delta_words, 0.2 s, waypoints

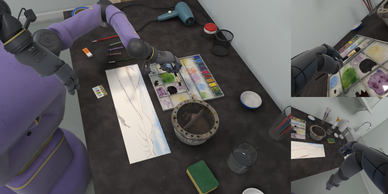R -221 484 412, 0 100 0, 88 0 -47, 83, tips 17 -11 104, 26 92 107, 7 92 107. L 112 766 708, 25 97 7, -93 26 -26, 1, tips 24 -51 97, 26 -68 107, 7 -68 107. Camera 826, 1 80 60, 100 -1 0

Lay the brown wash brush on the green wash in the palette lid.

R right 0 tipaway 0 L left 2 down 26 away 2 tipaway 0 close 1t497493493i500507499m500507499
